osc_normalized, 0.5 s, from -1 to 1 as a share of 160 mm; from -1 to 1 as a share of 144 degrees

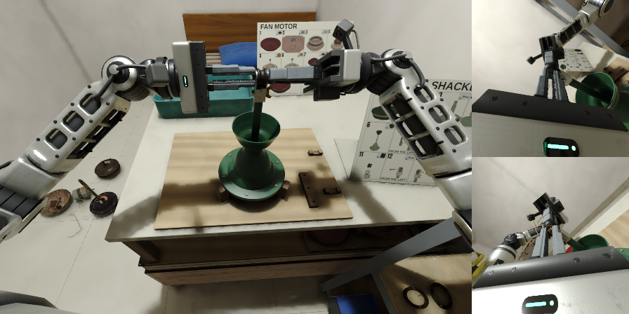R 462 -8 345, -21 98 0, 76 16 -64, 10. L 452 39 345, 21 -98 -1, -28 -5 -96, 9. Base. Head 8 49. Camera 117 11 512, 65 10 -75, 15 -99 0

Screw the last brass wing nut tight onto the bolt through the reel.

[0.002, -0.028, -0.001, 0.025, -0.122, 0.000, 0.50, 0.001, -0.001, 0.000, -0.090, 0.428, 0.001, 1.00, 0.000, 0.000, 0.000, 0.000, 0.000]
